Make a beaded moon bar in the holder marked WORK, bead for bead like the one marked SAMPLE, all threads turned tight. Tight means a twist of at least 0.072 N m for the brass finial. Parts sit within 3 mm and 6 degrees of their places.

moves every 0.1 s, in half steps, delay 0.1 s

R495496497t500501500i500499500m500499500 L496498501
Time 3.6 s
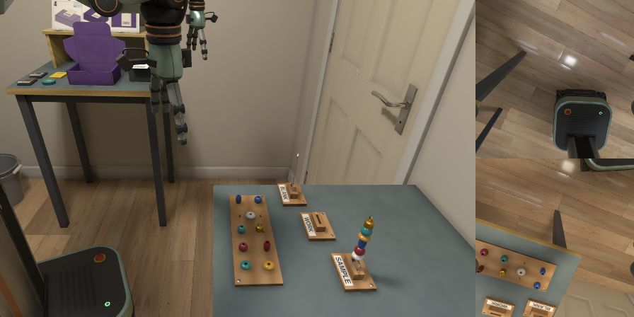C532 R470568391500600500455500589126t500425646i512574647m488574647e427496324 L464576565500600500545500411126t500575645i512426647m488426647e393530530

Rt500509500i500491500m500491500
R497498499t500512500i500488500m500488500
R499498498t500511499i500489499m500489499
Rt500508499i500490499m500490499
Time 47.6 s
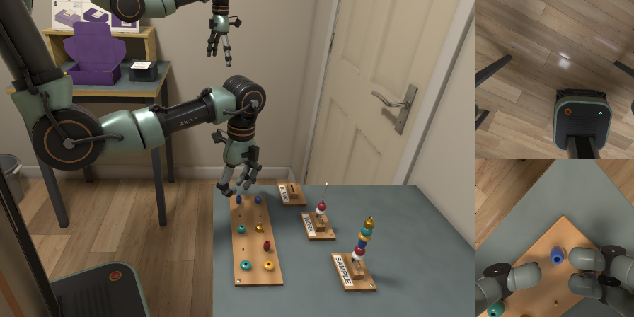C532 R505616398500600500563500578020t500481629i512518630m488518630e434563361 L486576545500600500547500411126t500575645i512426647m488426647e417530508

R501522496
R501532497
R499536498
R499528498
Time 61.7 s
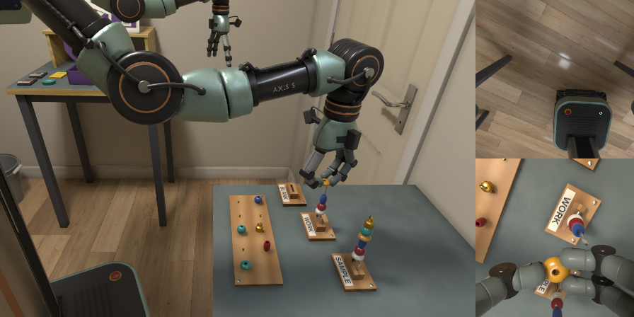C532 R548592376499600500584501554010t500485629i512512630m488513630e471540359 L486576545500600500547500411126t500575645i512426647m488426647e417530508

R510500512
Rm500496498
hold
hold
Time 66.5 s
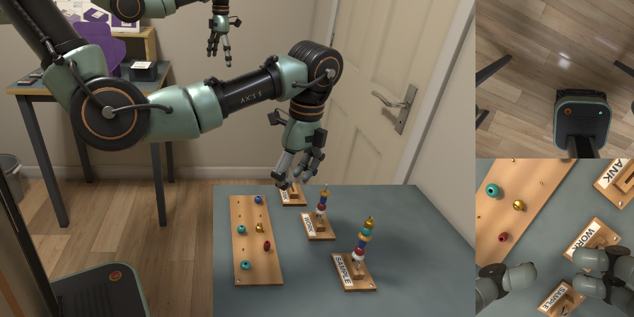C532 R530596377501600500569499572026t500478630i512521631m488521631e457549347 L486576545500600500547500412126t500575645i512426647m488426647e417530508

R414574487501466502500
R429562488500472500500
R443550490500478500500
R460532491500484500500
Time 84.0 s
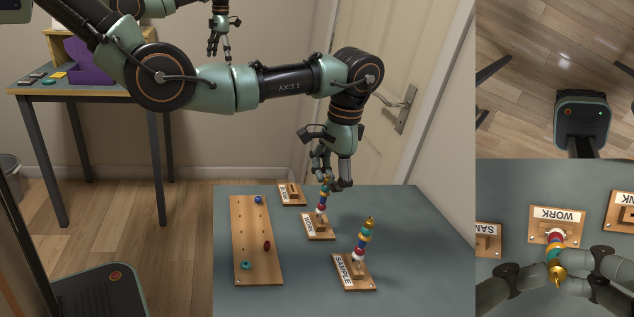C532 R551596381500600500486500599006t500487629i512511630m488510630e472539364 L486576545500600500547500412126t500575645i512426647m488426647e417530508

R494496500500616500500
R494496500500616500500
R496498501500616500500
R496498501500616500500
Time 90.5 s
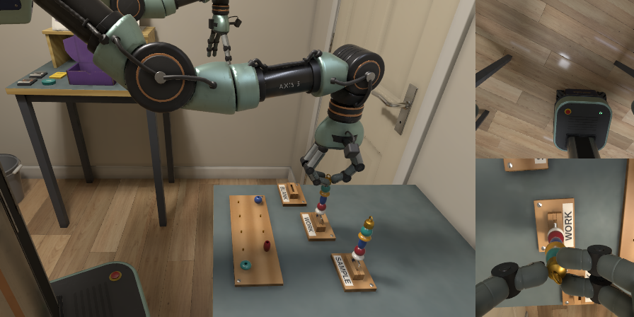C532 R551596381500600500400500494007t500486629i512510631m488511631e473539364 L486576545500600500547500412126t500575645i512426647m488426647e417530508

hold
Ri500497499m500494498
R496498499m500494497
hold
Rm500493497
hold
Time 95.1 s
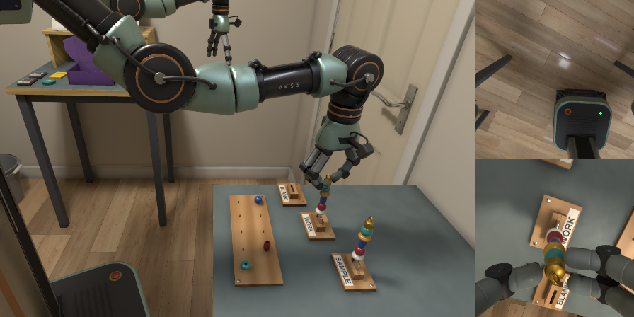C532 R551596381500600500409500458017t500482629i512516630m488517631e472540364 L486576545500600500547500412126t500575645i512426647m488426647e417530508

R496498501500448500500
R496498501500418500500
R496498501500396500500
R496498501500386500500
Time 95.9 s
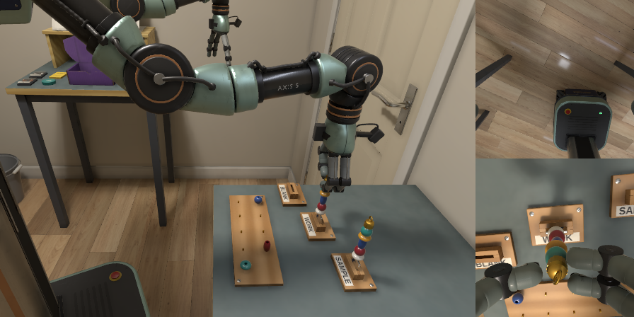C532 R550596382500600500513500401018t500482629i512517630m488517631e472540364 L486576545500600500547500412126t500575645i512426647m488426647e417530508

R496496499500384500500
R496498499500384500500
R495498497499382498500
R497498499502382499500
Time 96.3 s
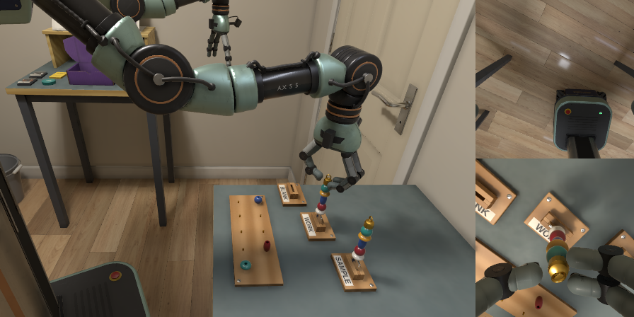C532 R550596381500600500581500442018t500482629i512517630m488517631e472540364 L486576545500600500547500412126t500575645i512426647m488426647e417530508

R497496497500382500500
R497496497500382500500
R497496499500382500500
R497498499500384500500
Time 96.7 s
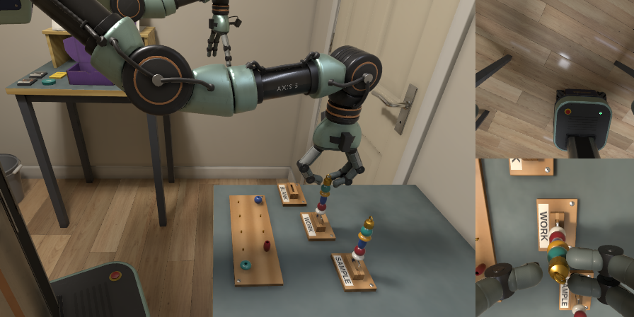C532 R550596381500600500595500532018t500482629i512517630m488517631e472540364 L486576545500600500547500412126t500575645i512426647m488426647e417530508

R497498499500384500500
R497498499500384500500
R497496499500382500500
R498496501500382500500
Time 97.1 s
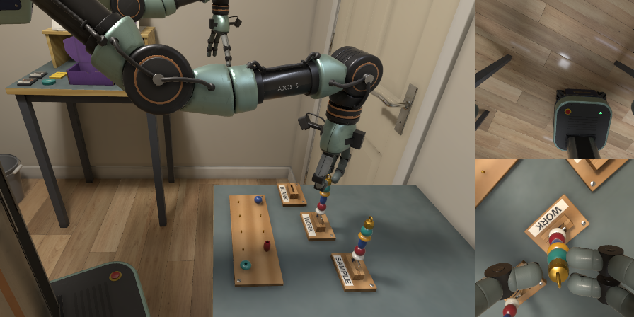C532 R550596381500600500541500591018t500482629i512517630m488517631e472540364 L486576545500600500547500412126t500575645i512426647m488426647e417530508

R498496501500382500500
R500498500502382499500
R500498500502384499500
R498496501500382500500
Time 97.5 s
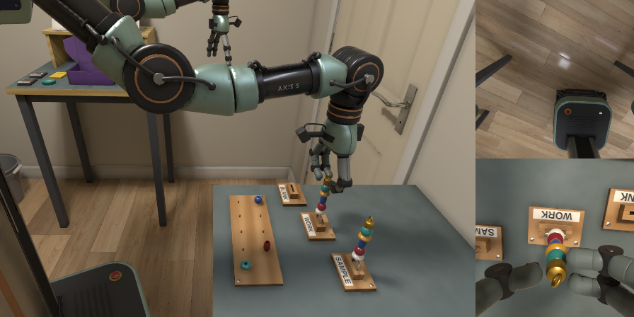C532 R551596381500600500470500595018t500482629i512517630m488517631e472540364 L486576545500600500547500412126t500575645i512426647m488426647e417530508

R496496501499382498500
R496498501500384500500
R498498501500386500500t500504500i500497500m500496499
R499496503500400500500t500506500i500495500m500495499
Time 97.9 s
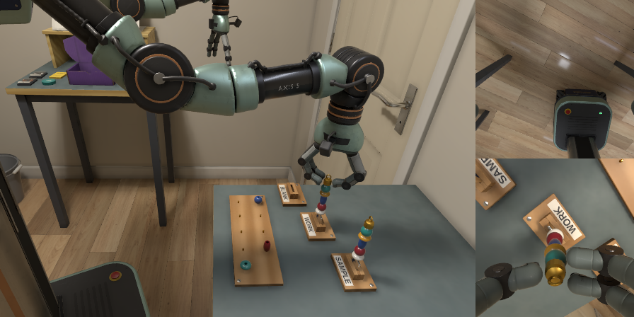C532 R551596381500600500409500542018t500482629i512517630m488517631e472540364 L486576545500600500547500412126t500575645i512426647m488426647e417530508

R496498501499420498500m500495500
R496498501500452500500t500504500i500495500m500495500
R496498499500482500500t500498500i500495500m500495500
Rt500499499i500499499m500499499
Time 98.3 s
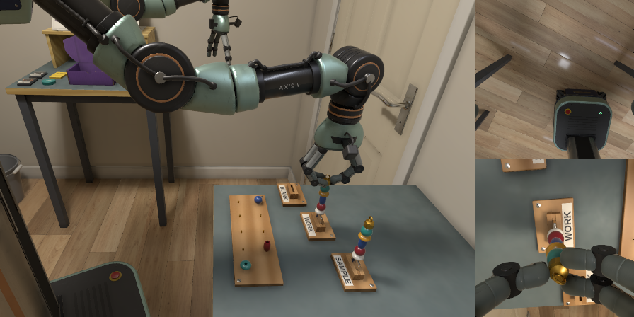C532 R551596381500600500400500495007t500487629i512512631m488512631e472539364 L486576545500600500547500412126t500575645i512426647m488426647e417530508

Rt500504497i500498498m500498498
R498498501500502500500t500508495i500496497m500497497
R498496501500524500500t500508495m500495497
R496496499500554500500t500508496i500494497m500494497
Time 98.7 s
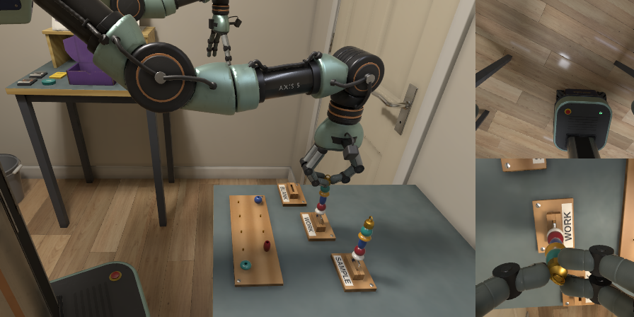C532 R551596381500600500400500497006t500488628i512510630m488511630e473539364 L486576545500600500547500412126t500575645i512426647m488426647e417530508

R496496499500584500500t500506498i500495498
R496496499499604498500t500505498i500496498m500495498
R496496499499614498500
R495498497500614500500t500506497i500495497m500494497
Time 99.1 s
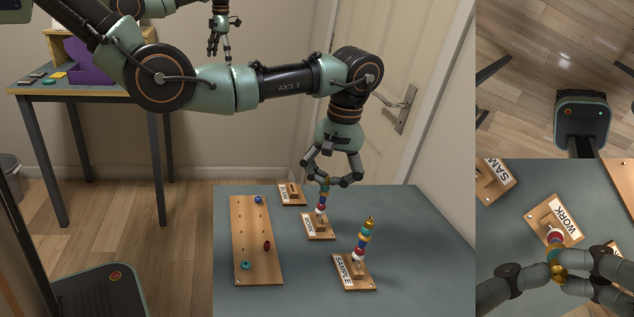C532 R551596381500600500417500556006t500488628i512510630m488511630e472540364 L486576545500600500547500412126t500575645i512426647m488426647e417530508

R497498499500616500500i500494497m500493497
R496498499500616500500t500507496m500492496
R496498499500618500500t500508496i500493497
R496498499500616500500
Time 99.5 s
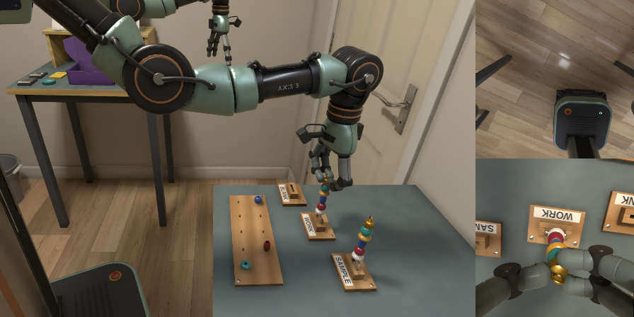C532 R550596381500600500485500599005t500488629i512510630m488511630e472540364 L486576545500600500547500412126t500575645i512426647m488426647e417530508

R496498499500616500500
R494498502500618500500
R494498502500618500500
R496498501500616500500
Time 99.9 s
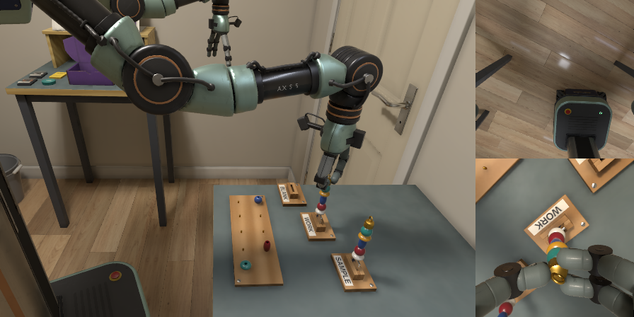C532 R550596381500600500563500578005t500489629i512510630m488511630e472540364 L486576545500600500547500412126t500575645i512426647m488426647e417530508

R496498501500618500500
R496498501500616500500
R496498501500616500500
R496498501500616500500
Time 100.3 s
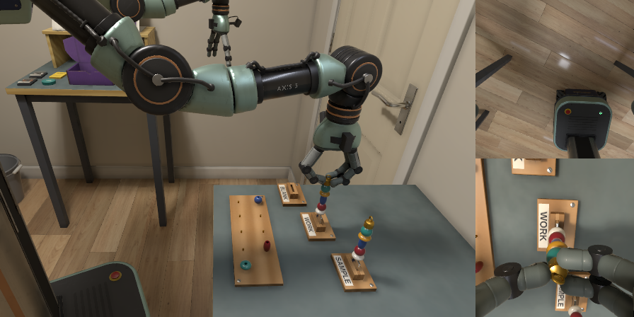C532 R550596381500600500600500506005t500489629i512510630m488511630e472540364 L486576545500600500547500412126t500575645i512426647m488426647e417530508

R496498501500618500500
R496498501500618500500
R498498501500616500500
R498498501500618500500
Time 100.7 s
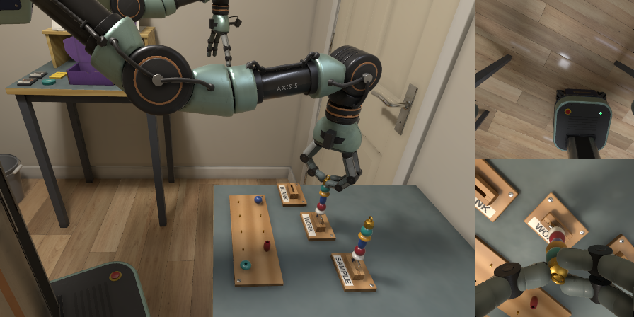C532 R550596381500600500572500431005t500489629i512510630m488511631e472540364 L486576545500600500547500412126t500575645i512426647m488426647e417530508

R498498501500618500500
R498498501500616500500
R498498501500614500500
R498498501500616500500
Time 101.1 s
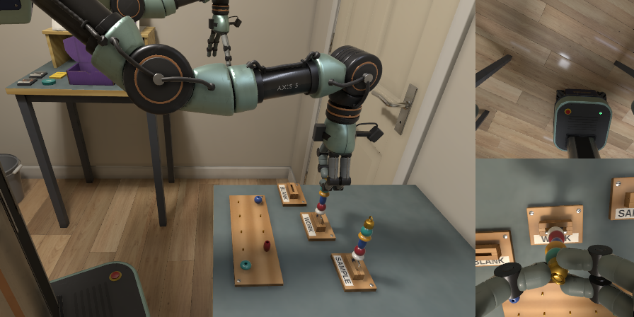C532 R550596381500600500496500400005t500489629i512510630m488511631e472540364 L486576545500600500547500412126t500575645i512426647m488426647e417530508

R498498501500616500500
R499498498500614500500
R499498498500600500500
R497498499500582500500t500506496i500495497m500493496
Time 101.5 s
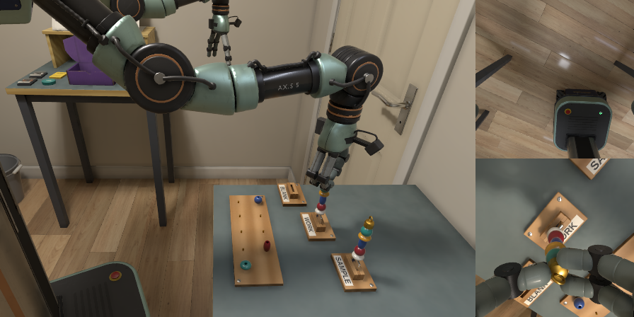C532 R551596381500600500426500433005t500489629i512510630m488511631e472540364 L486576545500600500547500412126t500575645i512426647m488426647e417530508

R496498499500550500500t500502499i500498499m500497499
Rt500499500i500501500m500501500
Rt500498500i500502500m500502500
R498498501t500497500i500504500m500504500
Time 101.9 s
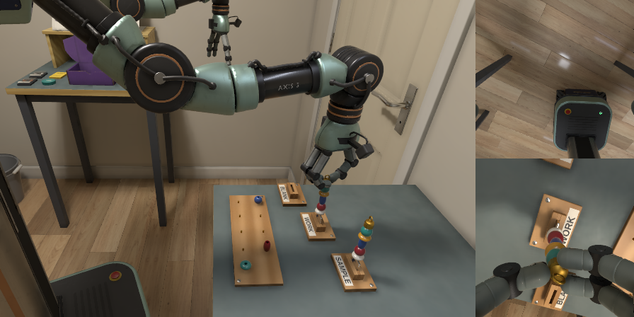C532 R551596381500600500409500458007t500488629i512510631m488512631e472540364 L486576545500600500547500412126t500575645i512426647m488426647e417530508

Rt500496500i500504500m500505500
Rt500496500i500504500
Ri500503500m500502500
hold
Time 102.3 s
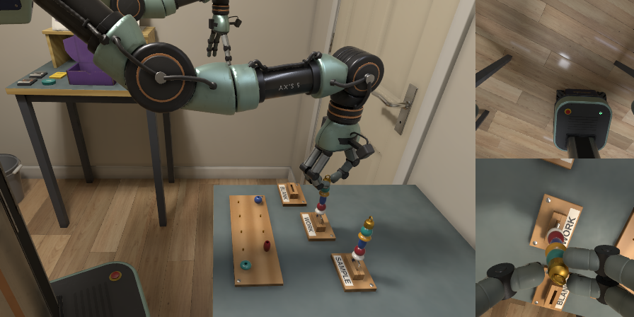C532 R551596381500600500409500458016t500483629i512515631m488517631e472539365 L486576545500600500547500412126t500575645i512426647m488426647e417530508

hold
R496498499500498500500i500501500
R496498499500476500500
R496496501500448500500t500500501
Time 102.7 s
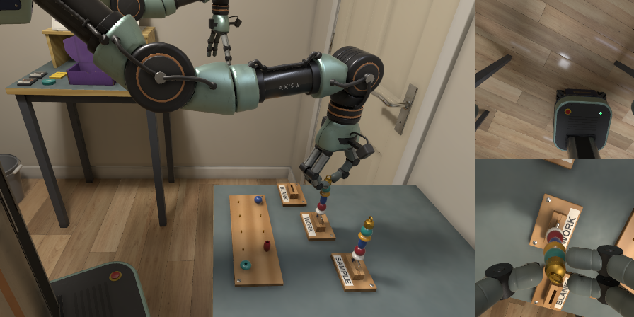C532 R551597381500600500410500456017t500482629i512516631m488517631e472539365 L486576545500600500547500412126t500575645i512426647m488426647e417530508

R496496501500418500500
R496496501500396500500
R496498501500386500500
R494498502502384499500
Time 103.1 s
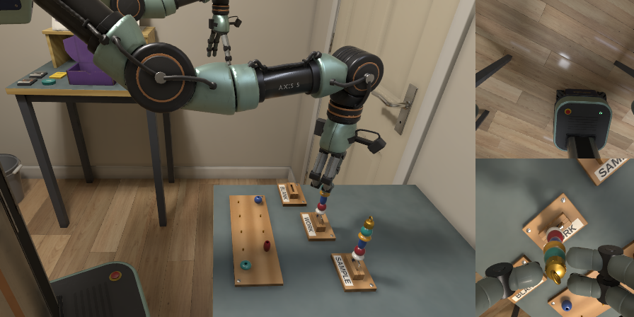C532 R551596381500600500462499407017t500482630i512517631m488517631e472540365 L486576545500600500547500412126t500575645i512426647m488426647e417530508

R494498500502384499500
R495496497500384500500
R496496499499382498500
R496496501500382500500
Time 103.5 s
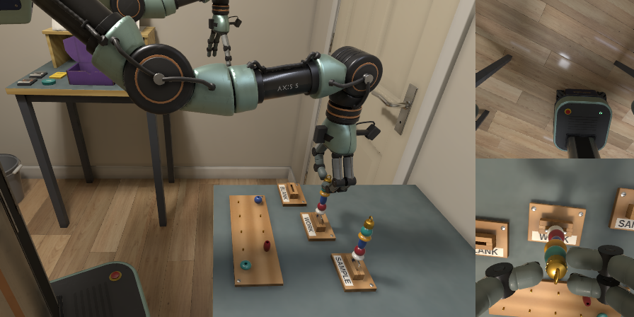C532 R550596381500600500533500406017t500482630i512517631m488517631e472540364 L486576545500600500547500412126t500575645i512426647m488426647e417530508

R496498499500384500500
R497496499500384500500
R497498497500384500500
R497496497500384500500
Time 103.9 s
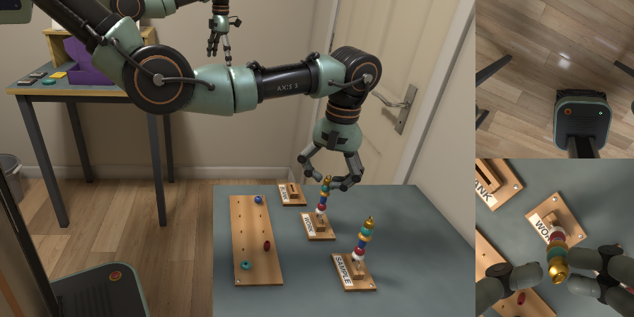C532 R550596381500600500592500461017t500482630i512517631m488517631e472540364 L486576545500600500547500412126t500575645i512426647m488426647e417530508

R495496497502382499500
R496496499502384499500
R497498499500386500500
R497498499500382500500
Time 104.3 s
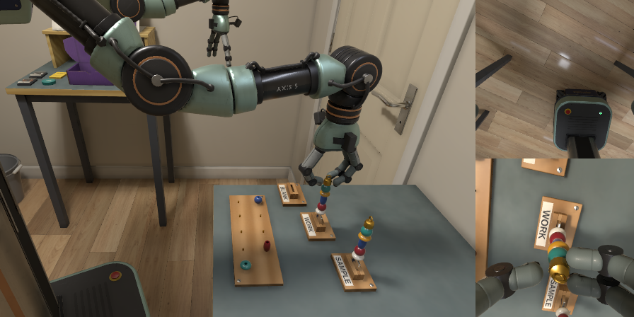C532 R550596381500600500586500551017t500482630i512517631m488517631e472540364 L486576545500600500547500412126t500575645i512426647m488426647e417530508

R497498499500384500500
R499496498499384498500
R500496500499384498500
R498498501500386500500
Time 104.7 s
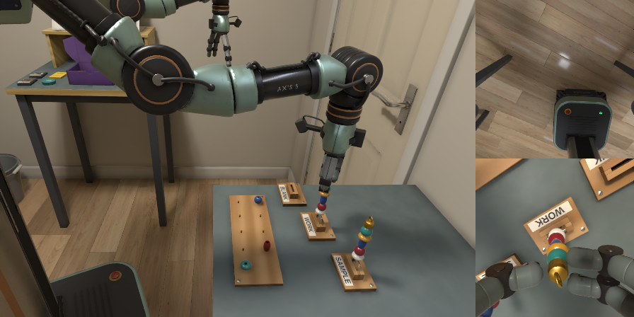C532 R550596381500600500520500598017t500482630i512517631m488517631e472540364 L486576545500600500547500412126t500575645i512426647m488426647e417530508

R498498501500384500500
R498496501500382500500
R498496501500382500500
R498498501500382500500
